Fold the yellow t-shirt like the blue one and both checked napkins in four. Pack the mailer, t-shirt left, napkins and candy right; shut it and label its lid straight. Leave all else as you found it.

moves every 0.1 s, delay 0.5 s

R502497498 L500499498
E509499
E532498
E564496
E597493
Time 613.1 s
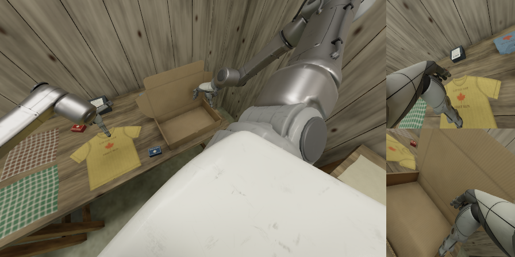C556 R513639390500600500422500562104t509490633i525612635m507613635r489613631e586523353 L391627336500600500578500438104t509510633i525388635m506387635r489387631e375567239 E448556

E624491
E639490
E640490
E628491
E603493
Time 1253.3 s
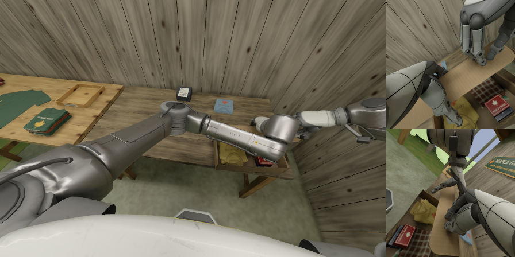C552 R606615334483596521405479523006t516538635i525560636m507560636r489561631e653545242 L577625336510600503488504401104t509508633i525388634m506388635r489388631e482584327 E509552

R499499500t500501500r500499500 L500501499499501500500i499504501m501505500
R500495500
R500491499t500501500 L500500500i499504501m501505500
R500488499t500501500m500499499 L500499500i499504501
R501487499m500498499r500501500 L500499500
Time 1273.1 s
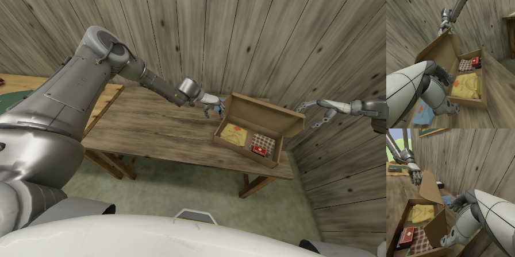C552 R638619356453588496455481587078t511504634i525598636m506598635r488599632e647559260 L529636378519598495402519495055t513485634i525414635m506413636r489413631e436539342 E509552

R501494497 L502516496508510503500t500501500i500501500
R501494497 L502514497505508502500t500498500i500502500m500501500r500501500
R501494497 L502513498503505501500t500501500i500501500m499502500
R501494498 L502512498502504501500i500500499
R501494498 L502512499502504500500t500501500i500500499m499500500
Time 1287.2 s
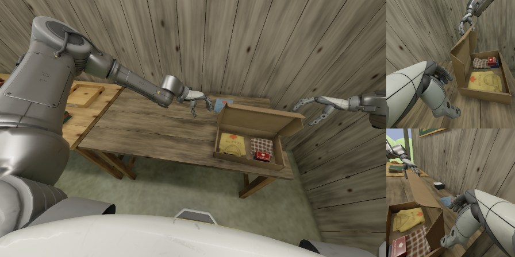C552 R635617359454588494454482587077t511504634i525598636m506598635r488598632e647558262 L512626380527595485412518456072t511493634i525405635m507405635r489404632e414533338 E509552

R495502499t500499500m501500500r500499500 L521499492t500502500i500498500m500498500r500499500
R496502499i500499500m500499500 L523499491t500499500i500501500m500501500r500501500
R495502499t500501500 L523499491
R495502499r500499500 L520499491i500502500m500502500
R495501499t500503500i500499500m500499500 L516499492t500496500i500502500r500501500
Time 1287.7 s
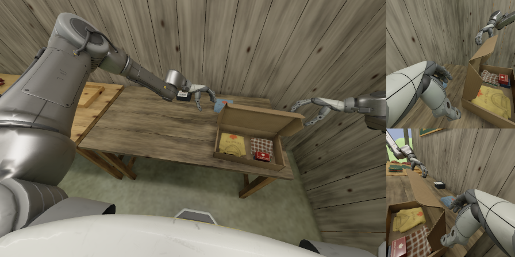C552 R633619359454588494454482587073t511507634i525596636m506596635r488597632e647559261 L520623387539588473420517442081t511498634i525400635m507400635r489399632e425532340 E509552

R495501499t500508500i500496500m500497500r500498500 L513499493t500492500i499505500m500502500r500503500
R496501499t500501500i500499500m500499500r500499500 L510500494t500498500i500502500m500502500r500502500
R496501499r500499500 L509499495t500496500i500503500m500503500r500503500
R496501499i500501500 L508499496t500501500i500501500
R496501499t500499500i500499500m500499500r500499500 L507499496t500499500i500502500r500500499
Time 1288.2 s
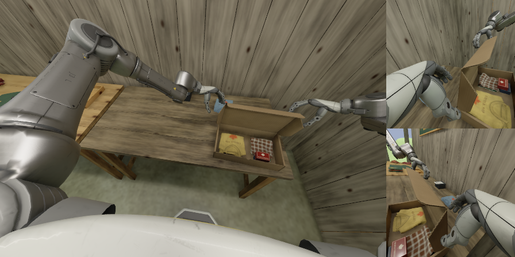C552 R631621359454588494454482587072t511507634i525595636m507595635r488596632e647559261 L532623384539588473420517442080t511497634i525401635m507401635r489400632e430535341 E509552

R497501499i500499500 L506499495r500503500
R497501499 L504499496t500494500i500503500m500501500r500503500
L501499497t500499500i500501500r500501500
Lm500502500r500501500
hold
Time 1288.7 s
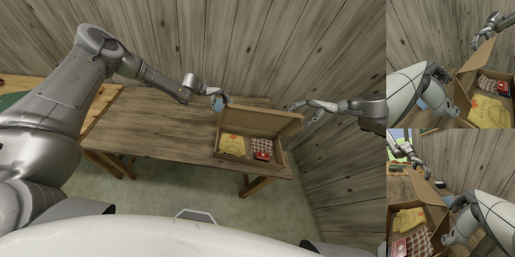C552 R629622359454588494454482587069t512509634i525594636m507594635r488595632e647560261 L538623382539588473420517442071t512492634i525405635m507404635r489404632e433537342 E509552

hold
hold
hold
R499498498
hold
hold
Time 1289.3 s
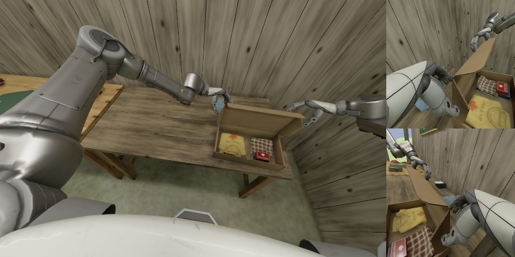C552 R629623359454588494454482587068t512509634i525593636m507593635r488594632e647560262 L540623381539588473420518442067t512491634i525407635m506407635r489406632e433538342 E509552

hold
R497499498 L500500497
R495499497 L501500495
R494499496 L501500494
R494499496 L501499494
R494500497 L502499494501500499500
R493500497 L503500494
R492500497 L502501494
R493499497 L503499494
R493499497 L503500494
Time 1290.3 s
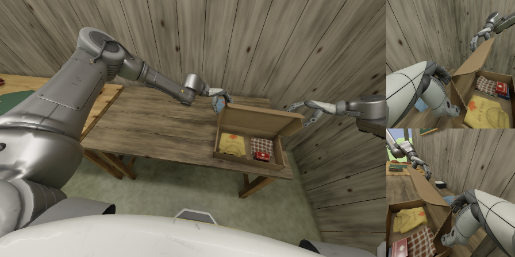C552 R628623359454588494454482587068t512509634i525593636m507593635r488594632e647560260 L540623379539588473420518442067t512491634i525407635m506407635r489406632e433540342 E509552

R493499498t500501500 L504500495
R493499498 L504499495
R493499498 L504499496
R492499498 L504500496
R493499498501500501500 L503500494501500499500
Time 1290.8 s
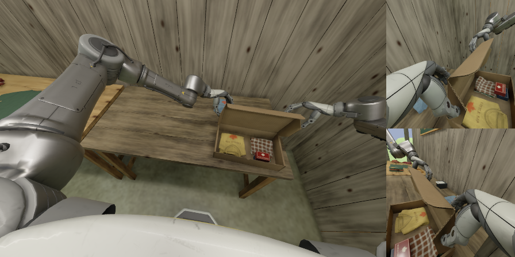C552 R625623358454588494454482587068t512508634i525593636m507593635r488594632e648559259 L542623377539588474420519442068t512491634i525407635m506407635r489406632e431543342 E509552

R494500497 L502500493502500499500
R494500495502500501500 L500501493502500498500t500498500
R496500494503500501500t500502500 L499501492502500498500t500497500
R497501493504500501500 L497502492502501497500
R497501493504499501500 L497501494503501497500
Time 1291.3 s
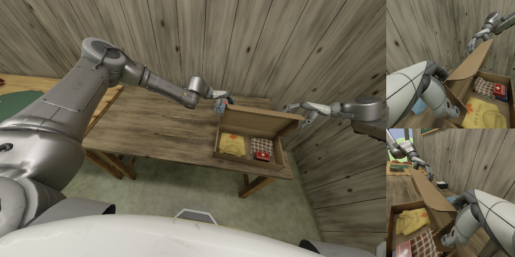C552 R622623357454588494454482587068t512508634i525593636m507593635r488594632e648559258 L545624376539588474420518442069t512493634i525407635m506407635r489406632e432545342 E509552

R498502493503499501500 L497501494
R498502494502500501500t500502500 L497502494502500498500t500498500
R497501494502500501500 L497502494502500498500
R497501494503500500500 L498502493502500497500
R498502493503500500500 L498502493
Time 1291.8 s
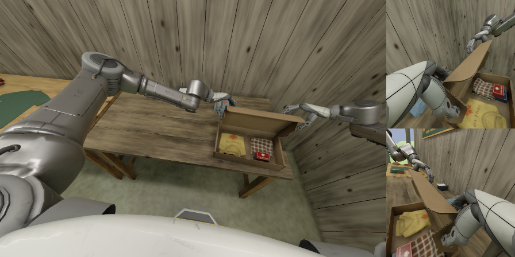C552 R620624355452588498454477586068t512508634i525593636m507593635r488594632e649560255 L545625373542588477421523444068t512492634i525407635m506407635r489406632e427554341 E509552

R498501493502499501500 L497502493501501498500
R498501493502499501500 L498502494502501498500
R498502494502500501500 L498502494502500498500
R498502494502500501500 L497502494502500498500
R497502493503499501500 L497502494502501498500
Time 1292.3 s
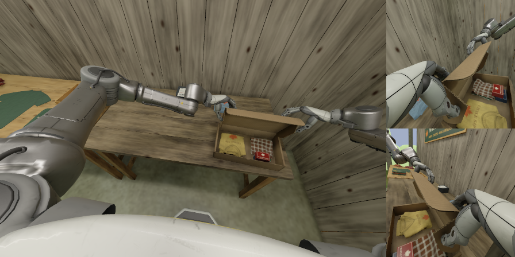C552 R620625353451587502454472584068t512509634i525593636m507593635r488594632e650562251 L545626370545587480421528445067t512491634i525407635m506407635r489406632e422563340 E509552

R497502493503499501500 L497503494502501498500
R498502494503500501500 L498503493502500498500t500500501
R497502494503500501500 L498502494502500497500t500500501
R497502494502499501500t500500501 L497503494502501497500t500501500
R498502494503499501500 L497503494502501498500t500502499
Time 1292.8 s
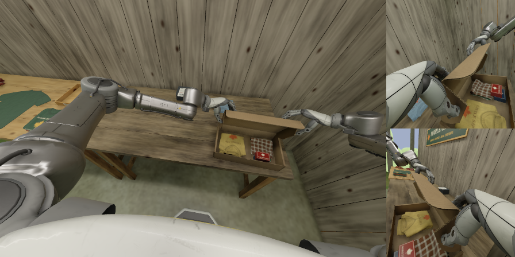C552 R619627350450586505453468583067t512509634i525593636m507593635r488594632e650563248 L544627368547586483422532447067t512490634i525407635m506407635r489406632e419570337 E509552

R498503494503499501500 L498503494502501498500t500497499i500503500m500502500r500503500
R497503494503499500500t500498500 L498502494502501498500t500494500i500505500r500506500
R498503494503499500500t500505500i500496500m500498500r500496500 L498503494502501498500t500492500i500506500m500503500
R498502494503499501500t501515499i500491500m500495500r500494500 L497503494502501498500t500493500m500503500r500505500
R498503494502499501500t501526497i499485499m500493499 L497503494502501498500t500498500i500502500m500501500r500501500
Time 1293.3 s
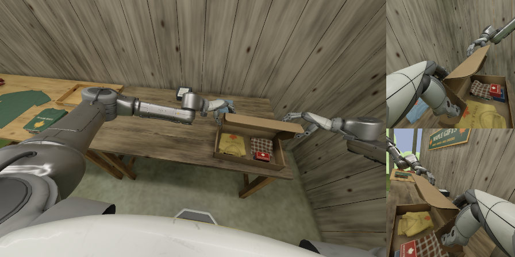C552 R619628347448585508453463580068t512509634i525593636m507593635r488594632e651565245 L543629365551585485422538449068t512491635i525407635m506407635r489406632e416577335 E509552

R498503494502499501500t501522497i499485499m500494499 L498503494503501498500t500503500i500499500m500498500r500497500
R498503494503499500500t500514497i499484498m500492499r500498500 L498504494502501498500r500496500
R498503494503499500500t498502499i500488499m500493500r500495500 L498503495502501498500
R498503494503499501500t497498500i500491499m500496500r500492500 L498503495502500498500
R498504494503499501500t497497501i500494500m500500501r500492500 L498503495502500498500
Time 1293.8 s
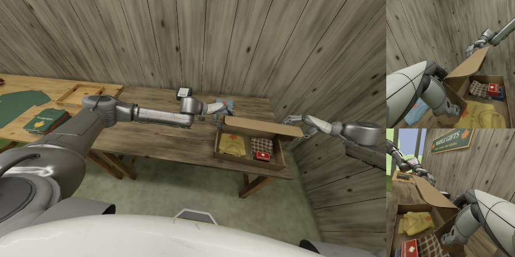C552 R618630345447584512452458577064t512511635i525592636m507591635r488590632e651568242 L543631363553584487423542452063t512489634i525408635m506410635r489413632e414583332 E509552

R498504494t497497500i500496500 L498504495502501498500
R498504494502499500500t498498500m500502500 L498503495502501497500t500499500
R498504495503499500500t498499500m500501500r500499500 L498503495502501498500
R498503496t499500500i500497500 L498503496502501499500t500498500
Rt499500500 L499501497501500499500
